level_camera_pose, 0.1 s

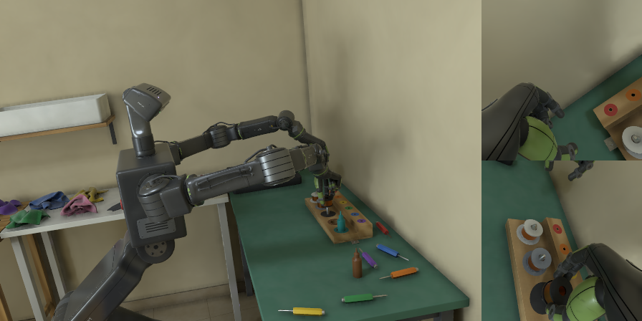R 236 579 1342, 2 100 -2, 59 0 81, 35, tips 15 20 124, 24 68 126, 7 71 125, -10 43 57, -22 41 52. L 250 515 1552, 4 100 -3, -100 4 -9, 25, tips 15 -19 124, 15 -75 125, 6 -43 74, -10 -40 66, -21 -39 60. Base. Camera 663, -4 29 96, 99 12 0
R559645585502600498559500581035t500500500i500500500m500500500r500500500l500500500 L563629638504600497400504491025t500500500i500500500m500500500r500500500l500500500 B500500500

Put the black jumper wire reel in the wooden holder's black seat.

R559646585502600498559500581019t500507499i499494499m500498499l501499500 Lt500500499i500499500
